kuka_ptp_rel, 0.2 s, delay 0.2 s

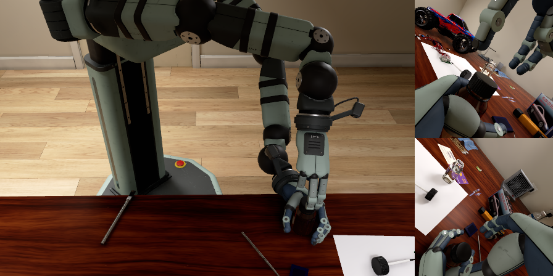R joints 102 -21 33 28 76 -22 12, 645 -95 123, 0 0 -100, 61 -80 0, 59, tips 13 4 105, 20 75 105, 5 76 105, -8 34 56. L joints 69 -6 46 43 -32 33 13, 664 -127 42, 43 -90 -10, -90 -43 0, 41, tips 13 -9 104, 17 -63 105, 4 -62 105, -10 -63 102. Torso joints 652. Camera 844 -570 659, -54 54 -65, 71 70 -1

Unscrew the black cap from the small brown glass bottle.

R: GRIP(59.5)
L: GRIP(33.4)
L: SET_index({index_x 0.0, index_y 4.1, index_z 0.0})
L: SET_middle({middle_x 0.0, middle_y 3.2, middle_z 0.0})
L: SET_ring({ring_x 0.0, ring_y 3.2, ring_z 0.0})
